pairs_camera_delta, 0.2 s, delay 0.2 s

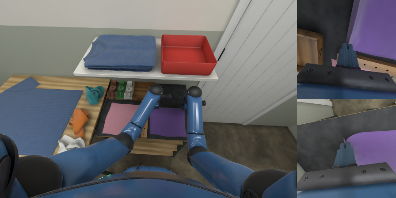R 251 66 850, 1 45 89, -5 89 -45, 2. L 45 55 859, 1 45 89, -5 89 -45, 2. Head 3 54. Camera 794, 0 -58 -81

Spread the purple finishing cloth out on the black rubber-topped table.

R: position x=-1 y=+17 z=-29 rotation rx=+5.0 ry=+0.3 rz=-0.3 grip=-2 | L: position x=-2 y=+17 z=-29 rotation rx=+5.3 ry=+0.1 rz=-0.1 grip=-1 | head pan=+0.1 tilt=+0.0
